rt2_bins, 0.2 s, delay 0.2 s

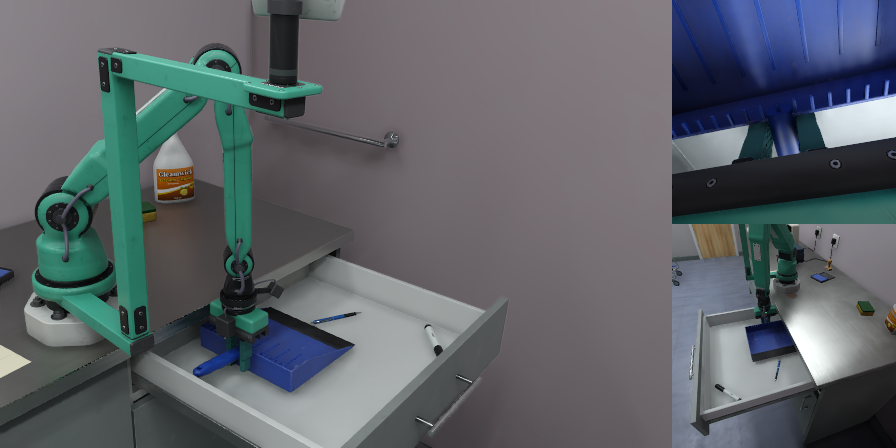R 221 -176 34, 0 0 -100, 8 -100 0, 22. Camera -476 -976 758, 71 59 -38, 65 -76 5

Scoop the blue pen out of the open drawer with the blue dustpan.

0 128 128 124 128 128 128 255
